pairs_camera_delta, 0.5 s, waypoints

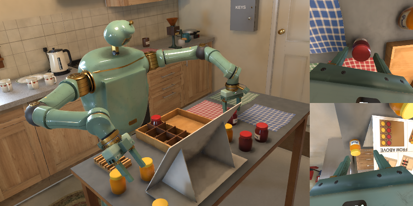R -64 229 887, 59 80 8, 45 -40 80, 70. L 407 38 1399, 10 92 39, -91 24 -33, 75. Base. Camera 716, -9 -91 -40

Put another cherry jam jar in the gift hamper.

R: position x=+0 y=+0 z=+0 | L: position x=+1 y=+2 z=+1 rotation rx=-0.2 ry=+0.1 rz=-0.1 | base forward=+0 left=+0 turn_left=+0.0
